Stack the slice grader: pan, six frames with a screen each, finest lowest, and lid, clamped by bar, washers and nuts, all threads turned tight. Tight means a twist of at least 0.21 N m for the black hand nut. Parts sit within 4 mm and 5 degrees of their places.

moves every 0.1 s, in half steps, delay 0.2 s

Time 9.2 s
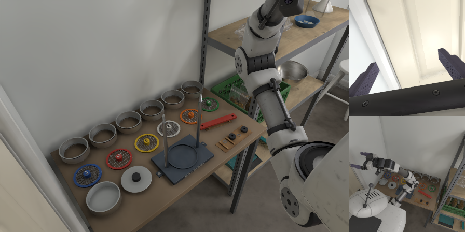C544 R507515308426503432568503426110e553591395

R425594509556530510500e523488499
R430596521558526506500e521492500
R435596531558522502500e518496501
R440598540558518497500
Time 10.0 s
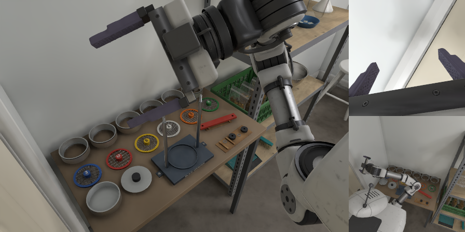C544 R477555317409535479540570441110e562588395

R469594565554498477500e505506503
R475594571552492471500e502512505
R482596572551488464500e500508504
R485598569549482456500
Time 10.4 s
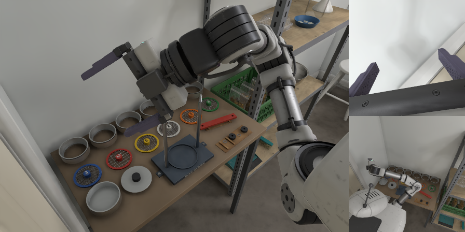C544 R469576330415553498552581472110e564589396

R490598565545474450500
R495594556539466444500
R501588548530460441500
R504580539520456438500
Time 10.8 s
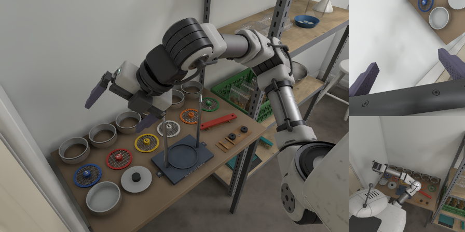C544 R466597345438578509578562509110e563591396

R508570532511454438500
R512554525503456445500
R515540519496462452500
R511526513496474466500
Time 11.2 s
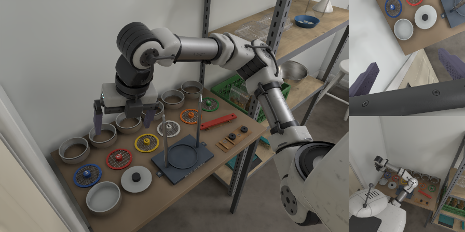C544 R468613353476597505588520543110e553592395

R507514508498486478500e483498493
R504506505499494490500e496492495
hold
hold
